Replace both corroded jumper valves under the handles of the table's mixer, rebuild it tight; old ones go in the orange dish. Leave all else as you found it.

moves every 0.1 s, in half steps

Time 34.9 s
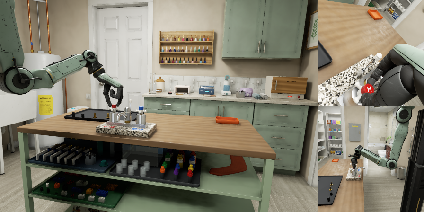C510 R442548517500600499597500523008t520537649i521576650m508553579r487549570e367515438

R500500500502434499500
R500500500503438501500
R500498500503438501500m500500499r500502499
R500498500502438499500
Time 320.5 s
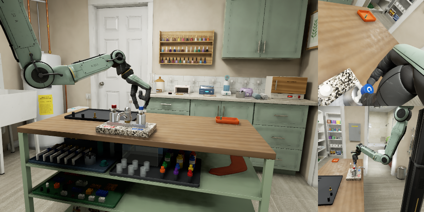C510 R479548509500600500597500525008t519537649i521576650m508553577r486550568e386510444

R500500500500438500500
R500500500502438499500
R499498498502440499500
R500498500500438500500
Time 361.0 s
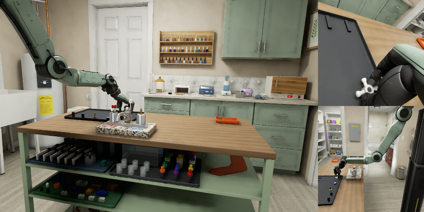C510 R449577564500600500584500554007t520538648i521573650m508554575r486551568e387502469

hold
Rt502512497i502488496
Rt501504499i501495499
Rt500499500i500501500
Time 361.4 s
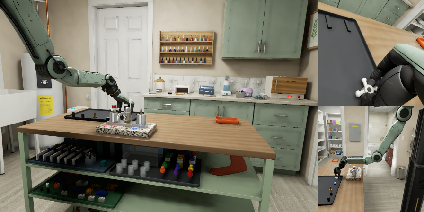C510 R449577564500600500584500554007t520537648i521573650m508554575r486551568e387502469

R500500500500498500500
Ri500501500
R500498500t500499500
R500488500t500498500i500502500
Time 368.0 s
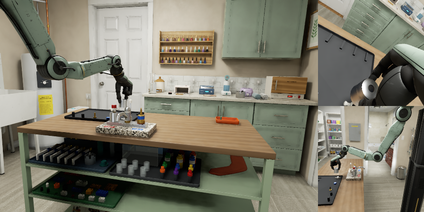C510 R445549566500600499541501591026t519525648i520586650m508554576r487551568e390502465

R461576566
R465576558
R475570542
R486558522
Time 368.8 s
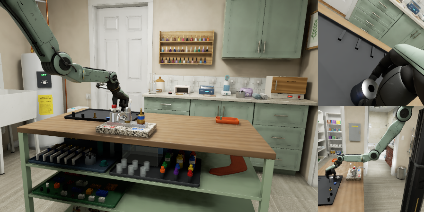C510 R436572580500600500541500591026t519525648i520586650m508554576r487551568e390498475

hold
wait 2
Rt502515498i502485497
R500500500500502500500t500505499i500495499
Rt500499500i500501500
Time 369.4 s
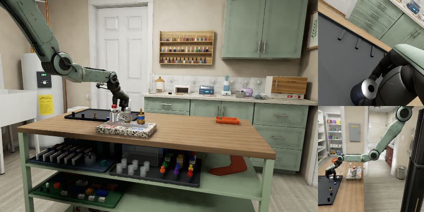C510 R436572580500600500542500591027t520524649i520586650m508554576r487551568e390498475

hold
R500500500500502500500i500501500
R500498500t500499500
R500488500500498500500t500497500i500503500
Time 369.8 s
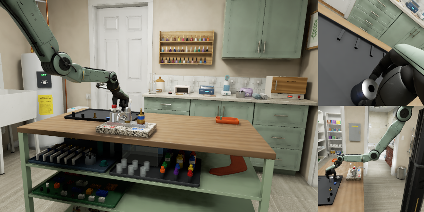C510 R436571580500600500543500590030t519523649i520588650m508554576r487551568e390498475

R500474500500498500500t500493500i500508500m500499504r500499503
R500456500500510500500t500493500m500498508r500498507
R500444497500522500500t500496500m500498509r500497508
R505442489500532500500t500499500i500501500m500499508r500498507
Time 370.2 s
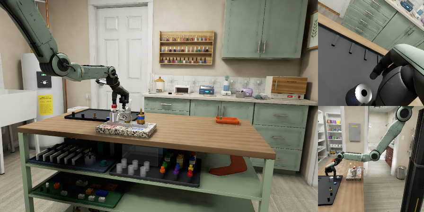C510 R437563579500600500549500587039t519516649i520596650m508552583r487549574e388499474

R511444480498536501500t500501500m499500505r500499505
R517450471498538501500m499501504
R522456465498538501500r500500502
R526460460497538500500m500500501
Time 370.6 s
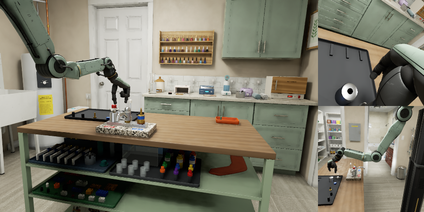C510 R439553575499600501569500572039t519517649i520596650m508553589r487548579e386501471

R525462458499538498500
R526466457499538498500
R527468454497538500500
R528470453498538501500
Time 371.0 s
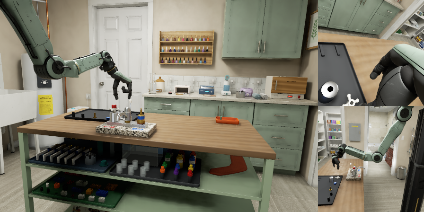C510 R446543564500600501589500546038t519517649i520596650m508552589r487548580e385502469

R528474453498538501500
R530474452497540500500
R532474451497540500500
R532478451497538500500
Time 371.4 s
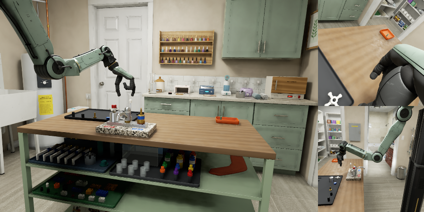C510 R452537554500600501598500518038t519517649i520596650m508552589r487548580e386502469

R532480451497538500500
R530480449498538501500
R530482449498538501500
R532484448497538500500
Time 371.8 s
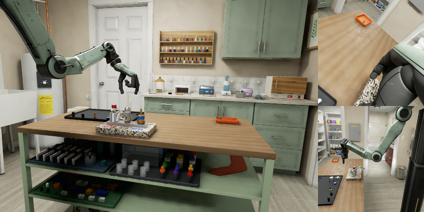C510 R458533543500600501599500489038t519517649i520596650m508552589r487548580e388501469

R532486448497538500500
R532488448498538501500
R532490448498538501500
R531494447497538500500
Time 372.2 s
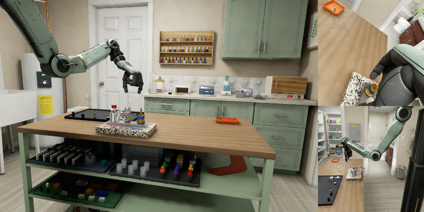C510 R464530533500600501594501465038t519517649i520596650m508552589r487548580e392500470

R531496447497538500500
R532500448500538500500
R532506448500538500500
R530514449498538501500
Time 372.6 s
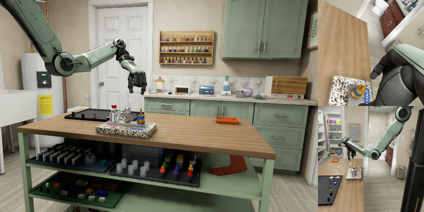C510 R472530519500600501577500436038t519517649i520596650m508552589r487548580e397498470

R527522452498538501500
R525534458497538500500
R520544466499538498500
R512548479500536500500
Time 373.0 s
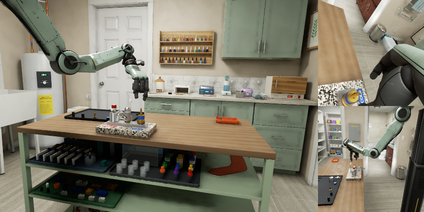C510 R478537510500600500555500417038t519517649i520596650m508552589r487548580e402496470

R506544488500530500500
R502526496500516500500
hold
R500500500500500500500
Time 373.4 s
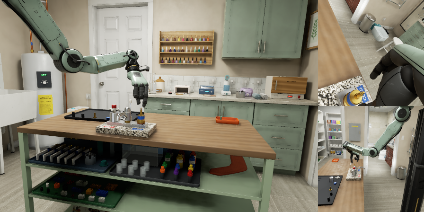C510 R479544509500600500543500410038t519517649i520596650m508552589r487548580e404495471

hold
R500502500500502500500t500502500i500498500
R498516501500512500500t500505500i500495500
R497532500500522500500i500495500
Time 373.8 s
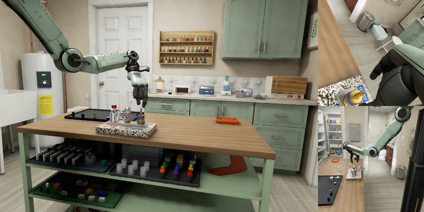C510 R478545509500600500539500408036t519518649i520594650m508552589r487548580e405494472

R498542501500530500500t500499500i500499500
R500546500500532500500t500505499i500494499r500500499
R500546500500532500500t500501500i500498500r500501500
R500544500500532500500t500502500i500497500
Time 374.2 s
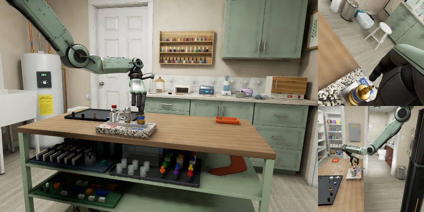C510 R478555509500600500517500401029t519523648i520589650m508552589r487548579e410489476

R500534500500526500500t501508499i501491499m500500498r500500498
R500524500501518502500t500501500i499500500m500500501r500500501
R500512500m500500501
R499502498500502500500
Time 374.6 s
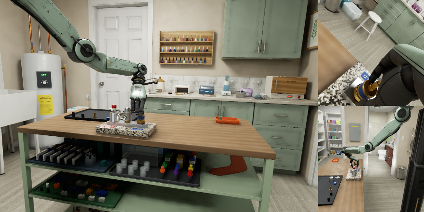C510 R478561509500600500502500400026t520525648i520588650m508552589r487549580e415483479

Ri500502500
Rt500499500
Rt500501500i500497500
Rt500505500i500495500
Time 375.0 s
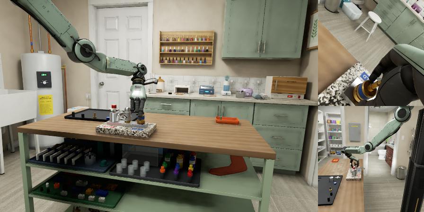C510 R478561509500600500502500400027t519524648i520588650m508552589r487549580e415484479

Ri500495500
Rt500504500i500494500
Rt500503500i500494500
Rt500503500i501494500
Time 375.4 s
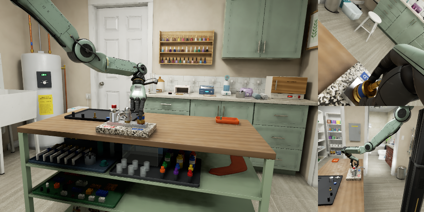C510 R478561509500600500502500400020t520529648i520582650m508552589r487549580e415484479

Rt500503500i501494500
Rt500503500i500499499
Rt500505499i500493498r500500499
Rt501517496i502481495m500500497r500500497
Rt503528491i505470490m500500496r500500496
Rt503531490i506468488
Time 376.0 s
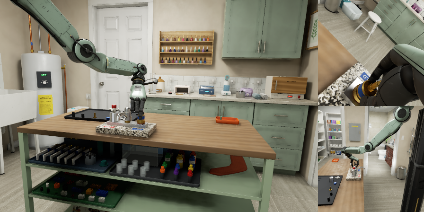C510 R478561508500600500502500400014t519532648i520578650m508552587r487549577e415484479

Rt503532489i506467487m500500496r500500497
R501500502500492500500m500500496r500500497
R501500502500484500500t504531489m500500496r500500497
R501498502502472499500t505531489m500500496r500500497
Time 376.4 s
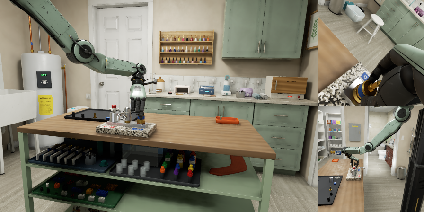C510 R478561508500600499508499400014t519532648i521578650m508552582r487549574e414485478

R500498500502460499500m500500496r500501497
R500498500502446499500
R501500502500432500500m500501497r500501497
R501500502502422499500
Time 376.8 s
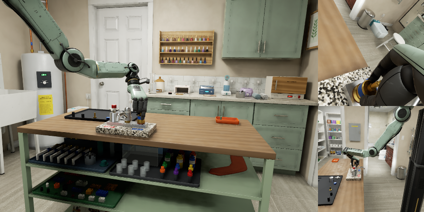C510 R478561508499600499546500411014t520533648i521578650m508553578r487550570e403496470

R500498500502418499500m500501498r500501497
R500498500502418499500
R501500502502420499500
R500498500502424499500
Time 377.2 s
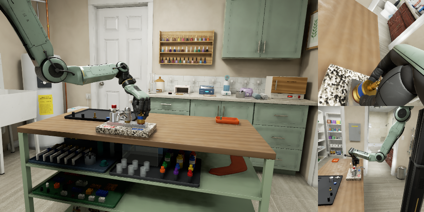C510 R479561508499600499585500448014t521532648i521578650m508554576r487551568e391506455

R498498501502428499500
R500498503502432499500
R498498501503436500500
R498498501503438500500
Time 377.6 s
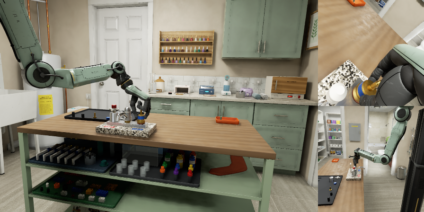C510 R479561508500600499600500505014t521533648i521579650m508554576r487551568e385509445

R498498501503440500500
R498498501503444500500
R498498501501444502500
R498498501501444502500
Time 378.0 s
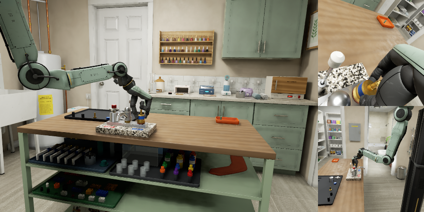C510 R479561508501600499591500542014t521533648i521579650m508554576r487551568e384510441

R498498501501444502500
R498498501501444502500
R498498501501442502500
R498498501501440502500
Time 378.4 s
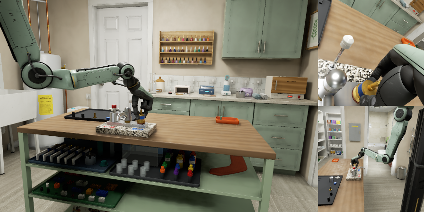C510 R479561508501600500560500580014t521533648i521578650m508554576r487551568e389509440

R498498501500438503500
R498498501500434503500
R498498501501430502500
R497498500500426500500
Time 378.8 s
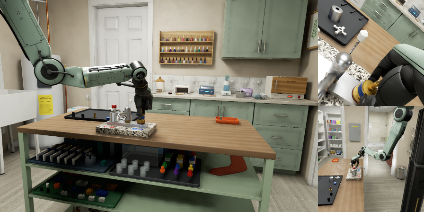C510 R479561509500600500521500598014t521533648i521578650m508554576r487551568e401505443

R497498500498422501500
R500498500498422501500
R500498500498420501500
R499498498500422500500
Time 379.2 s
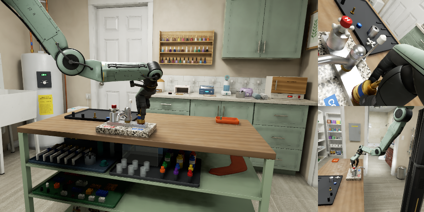C510 R479561509500600500456500590014t521533648i521578650m508554576r487551568e418495450

R499498498500430500500
R499498498498436501500
R499498498497458500500t502530490r500501500
R499498498499484498500
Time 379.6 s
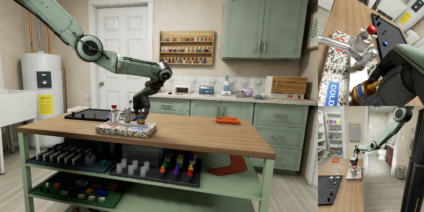C510 R479561509500600500423499563014t521533648i521578650m508554576r487551567e431483459

hold
hold
Rt501519495i503479494
R502498499498502501500t501503499i501496499
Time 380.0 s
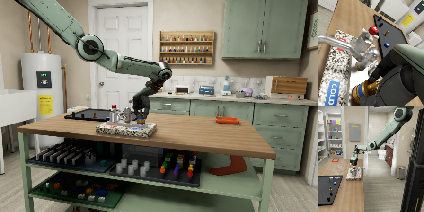C510 R479561509500600500421500561015t520532648i520579650m508554576r487552567e431483459

R502498499500506500500t501500500i500501500
R502498499499510498500t500499500
R499498498499518498500t500499500
R500500500500528500500i500499500
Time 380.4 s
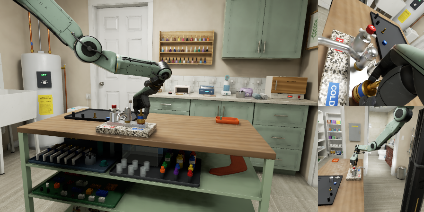C510 R479561509500600500426500567018t520530648i520582651m508554576r487552567e429485457

R502500499500544500500t501496500i500502500
R502500499500558500500t500493500i499507499m500499505r500498505
R500502497502570499500t500494500m500500507r500497508
R499500498502578499500t499498500m500500507r500497508
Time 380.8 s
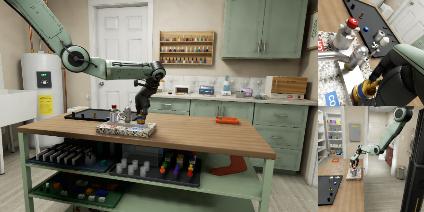C510 R479561509500600499459500591026t520525648i520587650m508553580r487550572e418496450

R497500500500580500500i500501500m500500507r500499506
R499500498500580500500i500499500m500499506r500500504
R499502498502576499500r500500503
R499502498502570499500m500500502
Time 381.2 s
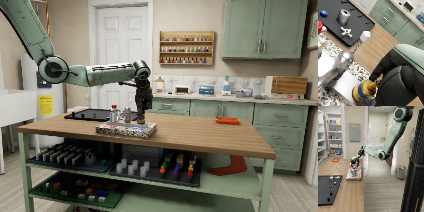C510 R479561509499600500518500598026t520525648i520588650m508552588r487549579e401505443

R499500498499566498500m500500502
R498500501499562498500
R498502501499560498500
R500502500499558498500
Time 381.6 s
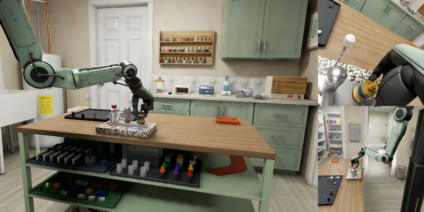C510 R479560508499600500557500582026t520525648i520588650m508552590r487548579e389509441

R500500500500556500500
R497500500500556500500
R497502500499556498500
R498502501499556498500
